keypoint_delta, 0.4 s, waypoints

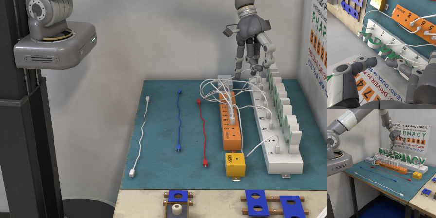R 300 629 1566, 24 84 -50, -31 55 78, 21, tips 0 -23 158, 30 125 156, 0 21 160, -30 124 158. Base. Camera 1660, -1 44 90, 100 3 0

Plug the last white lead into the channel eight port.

R379505405504534557480514541t500500500i500500500m500500500r500502498
